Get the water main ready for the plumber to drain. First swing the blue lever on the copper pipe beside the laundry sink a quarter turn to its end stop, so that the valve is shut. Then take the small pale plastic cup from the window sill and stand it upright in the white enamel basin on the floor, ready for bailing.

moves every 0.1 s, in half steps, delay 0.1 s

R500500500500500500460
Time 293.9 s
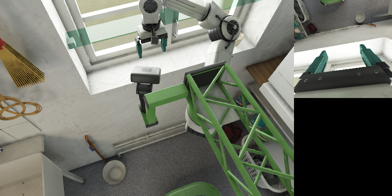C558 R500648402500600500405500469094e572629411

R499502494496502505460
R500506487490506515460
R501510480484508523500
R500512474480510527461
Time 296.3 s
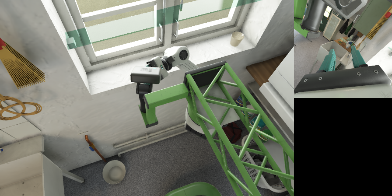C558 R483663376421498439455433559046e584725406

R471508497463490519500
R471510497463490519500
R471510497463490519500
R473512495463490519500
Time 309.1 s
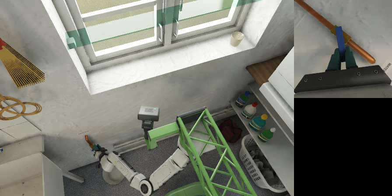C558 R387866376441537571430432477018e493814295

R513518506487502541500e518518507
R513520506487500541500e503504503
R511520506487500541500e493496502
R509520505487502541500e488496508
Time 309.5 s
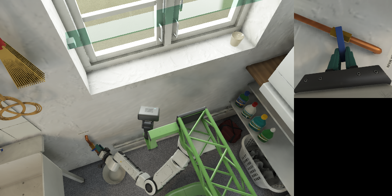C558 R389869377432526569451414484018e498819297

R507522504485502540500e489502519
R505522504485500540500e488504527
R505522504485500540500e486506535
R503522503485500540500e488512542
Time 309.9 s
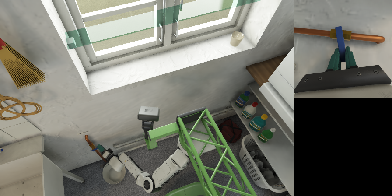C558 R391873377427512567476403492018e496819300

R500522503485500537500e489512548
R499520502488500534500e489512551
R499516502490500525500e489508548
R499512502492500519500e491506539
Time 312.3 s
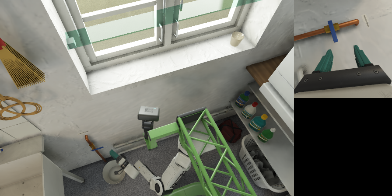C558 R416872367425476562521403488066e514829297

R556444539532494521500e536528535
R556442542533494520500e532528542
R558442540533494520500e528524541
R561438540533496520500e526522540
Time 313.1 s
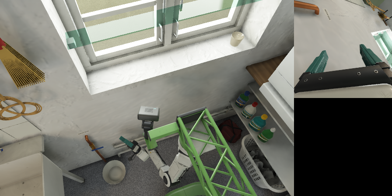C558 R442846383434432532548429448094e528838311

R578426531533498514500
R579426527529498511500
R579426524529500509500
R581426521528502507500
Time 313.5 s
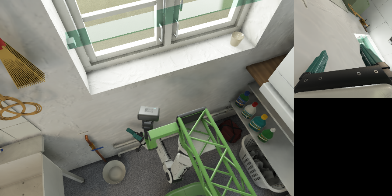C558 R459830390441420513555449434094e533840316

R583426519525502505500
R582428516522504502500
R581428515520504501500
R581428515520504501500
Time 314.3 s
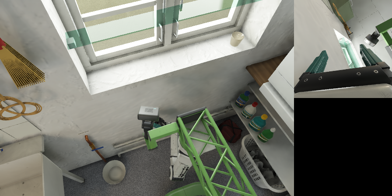C558 R495799398442419490551473418094e537841319

R579430524512506492500
R576430524510508491500
R575430526509510489500
R575430529507510488500
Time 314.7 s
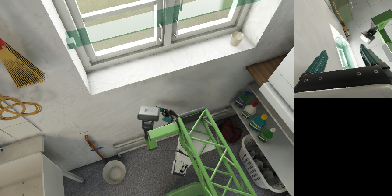C558 R512783403435425485545478414094e542843328

R575430529507508485500
R574430530506508484500
R574428530503510484500
R574428530501512483500
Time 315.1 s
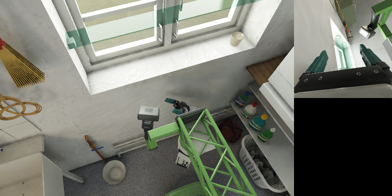C558 R528768409426434486537478410094e552843343

R572428529500512482500
R572428529497514482500
R572428529495516481500e585464563
R572428529494516479500
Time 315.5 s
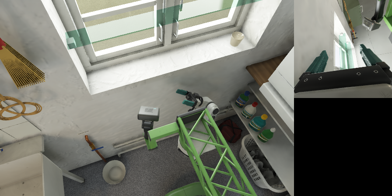C558 R544752415416445494525473407094e567838359

R571428530491518477500
R568428531489520475500
R568430531488522474500
R565432531486522473500
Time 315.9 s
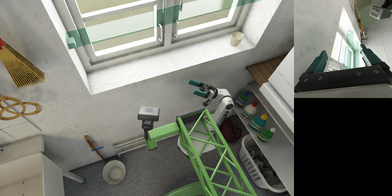C558 R560736422408461508506464407094e587826371

R563438531485522474500
R557444532484524476500
R553448531484524476500e576414509
R550452531484524476500
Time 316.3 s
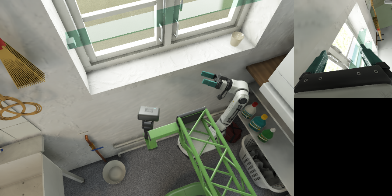C558 R574723429405482527483455412094e606809378

R548458532484524476500
R547462534484524476500
R546464535484524476500
R545468537484524476500
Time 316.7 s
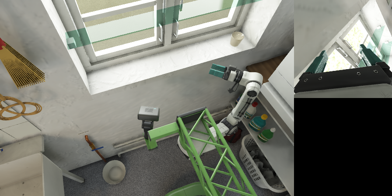C558 R584713436411504544460450423094e620789379

R543472536483524473500
R543474536483524473500
R543476539484524476500
R543480539484526476500e520420491
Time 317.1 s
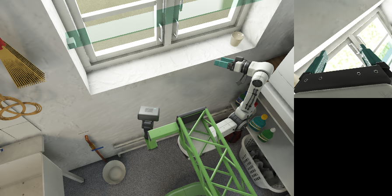C558 R594707444423527557438451439094e627770379

R545482537485526474500e522416479
R546484535485524474500e521414471
R547486537485524474500e512414479
R547488537485524474500e508414475
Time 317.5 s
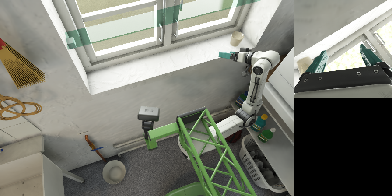C558 R604703452441548565420458458094e632752376

R547490537486522473500e501416480
R549492535485522472500e492422488
R549494535485522472500e488418490
R550496534485522472500e483424496
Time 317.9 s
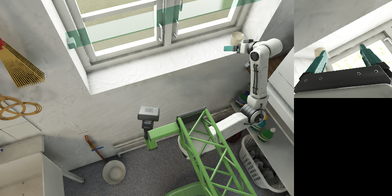C558 R615701460464565567407472477094e632733372

R550496531485522474500e475436511
R544498529486520476500e473448520
R542498524486518476500
R533496520488514480500
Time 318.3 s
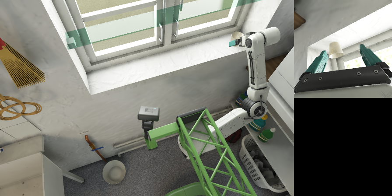C558 R626700466488578562401489495094e627719373

R524498515493510486500
R512500507496506492500
hold
hold
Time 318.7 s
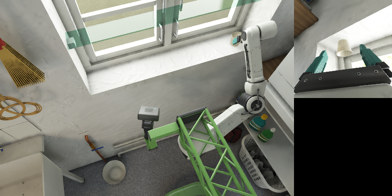C558 R631700469502582557400500503094e623713377

R500500500
R500500503
R502506520
R503514537
R503520552500498500500
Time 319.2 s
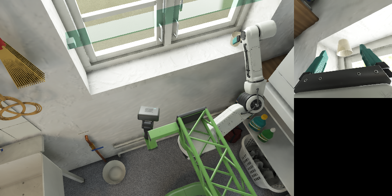C558 R632700471502582557400500504094e622713378

R504522558
R503524559
R502524557
R502520551
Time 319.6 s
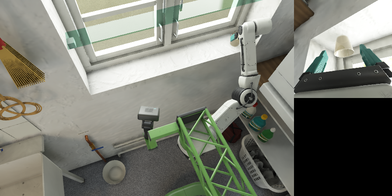C558 R632705483501582557400500502094e616714387

R501516543503500500493
R500512534
R501510524
R501504511
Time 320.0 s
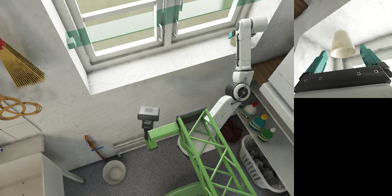C558 R633709493501582558400500502092e609713394

R500502503
hold
hold
hold
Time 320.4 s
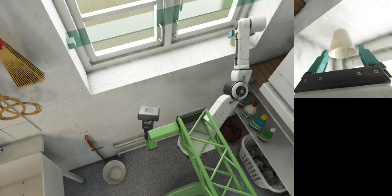C558 R633710494501582558400500502087e608713396

hold
R501498498500500500497
hold
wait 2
R500500500500500500497
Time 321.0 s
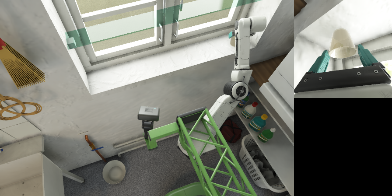C558 R633710494501582558400500502084e608713396

hold
R500500500500500500497
hold
R500498500500500500497
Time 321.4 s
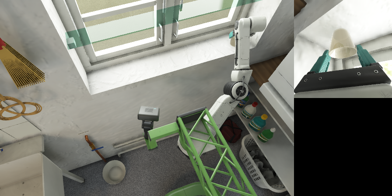C558 R633710494501582558400500502078e608713396

hold
R498500499500500500497
hold
R501490496
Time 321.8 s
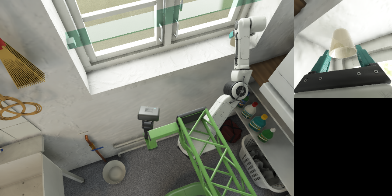C558 R633710494501582558400500502075e608713396

R502474488498500499500
R499464473e498472483
R498468452
R501476433499502502500
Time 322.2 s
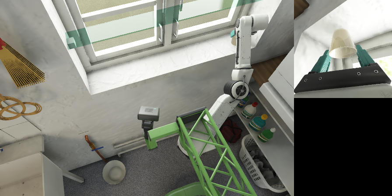C558 R633705490502582557400501503074e607710394

R499482423
R497486425500500500500
R498492436
R497494456e525504464
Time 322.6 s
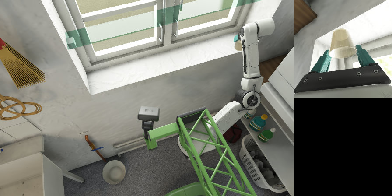C558 R632701475502582557400501503074e619713382

R501498480
R499498494
hold
hold
hold
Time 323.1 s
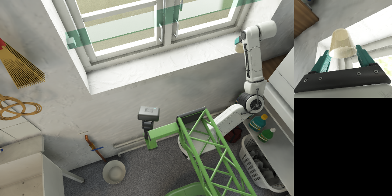C558 R632701471502582557400500503074e622714377

R501518480500494500500
R500538456500488497500
R503554437500484497500e553550433
R496566429500482497500e554550413
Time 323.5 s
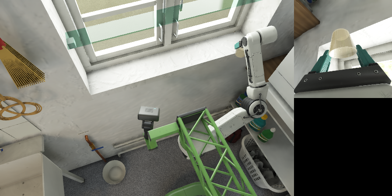C558 R632706465500582557400502497074e627718373

R491578430498480499500e548564417
R483586436498478499500e538574435
R474592447497478500500e529580446
R467596455496478499500
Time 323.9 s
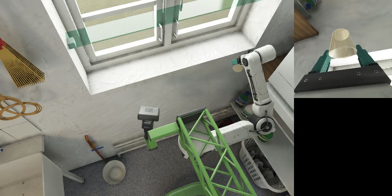C558 R630723450493582556402504483074e637732356

R461598465496478499500
R458598473494478501500
R454598480493478502500e504572480
R452598483493478502500e500566484
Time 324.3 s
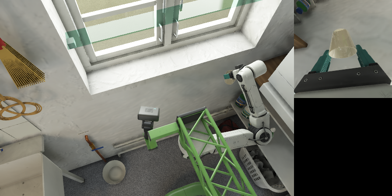C558 R621745443484584552406503467074e640750349

R450596485493478502500e496568489
R447596485492478504500e492570494
R446594487492478504500e490566497
R446596487492478504500e488564495
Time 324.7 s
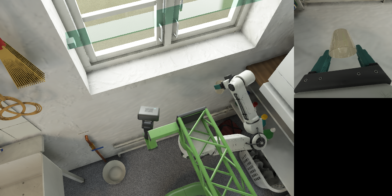C558 R610766440475586544412499452074e639765346

R443594487492478504500
R442592486491478505500
R442590486491478505500
R440590484492478504500e479554501
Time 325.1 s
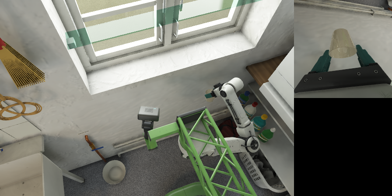C558 R597787437465588534422493438074e636779346

R437590482492478504500e478552498
R438588480491480505500
R437586479491480505500
R434584476492478504500
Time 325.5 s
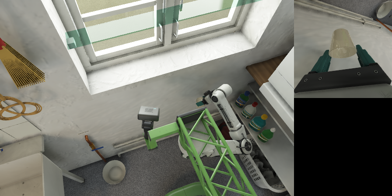C558 R584807433458588522433486427074e631791346

R432580472493478502500
R431578471493480502500e474542497
R430576468492482504500
R429574467492480501500
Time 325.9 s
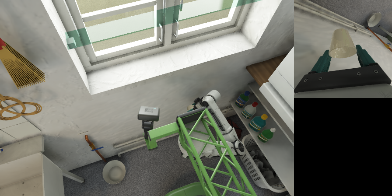C558 R569825428453588510446480418074e625802346

R427572463492480501500
R424568460494482501500
R422564459494482501500
R422560459494482501500
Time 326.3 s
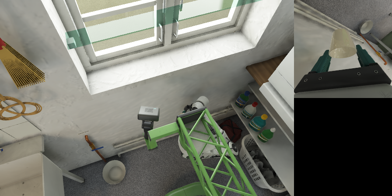C558 R552840419452588498458475413074e618811346

R419558459497482500500
R417554459498482499500
R415552458498482499500
R412550458498482499500
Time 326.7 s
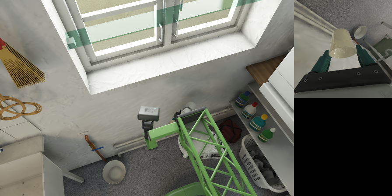C558 R534853411453588489471473408074e611818347

R411546460498484499500
R411544460501484498500
R410542462501484498500
R407540462503486500500e447530521
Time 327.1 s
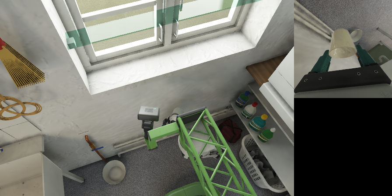C558 R515863402456588483482473405074e603824352

R406538463504486501500e442532517
R406536463504486501500e439530517
R407536465506488499500e434530513
R406536463506488499500e431530508
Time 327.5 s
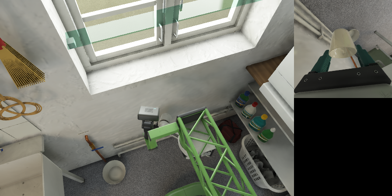C558 R494872394458589481493476403074e590831356

R404538465506490502500e428528502
R404538465506490502500e427526497
R408538463507490504500e426524488
R408538460507492504500e429522480
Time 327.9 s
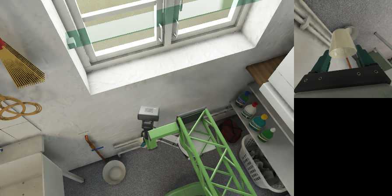C558 R473880386459589481501480402074e574837357

R408540457509494505500e429520473
R411540454508496506500e432518467
R415540453508496506500e435514462
R416542451509498508500e438510456
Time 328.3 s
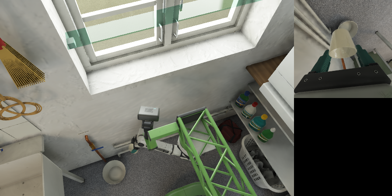C558 R453889376456589484506485401074e558841351

R417542447509500510500
R419540444509500510500
R422540441508500509500
R425540437509502510500
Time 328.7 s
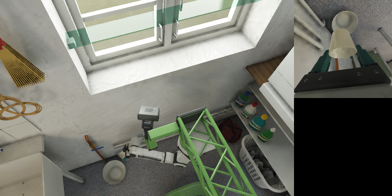C558 R435899364451587489509492401074e545843342

R432538441508502512500
R441532446507502511500
R453526456506502508500
R466518466505502507500
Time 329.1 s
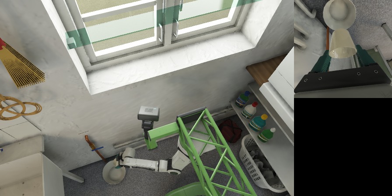C558 R421907351445583494508498400074e533842330

R481510482
hold
hold
hold
hold
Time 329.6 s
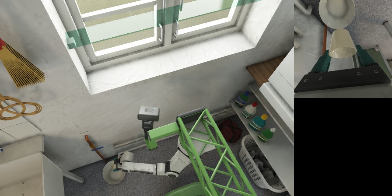C558 R418909348443582496507500400074e530841326

R500504500e500506497
R500516500e500516497
R500526500e500528500
R499536502e500536500
R500546500e498540499
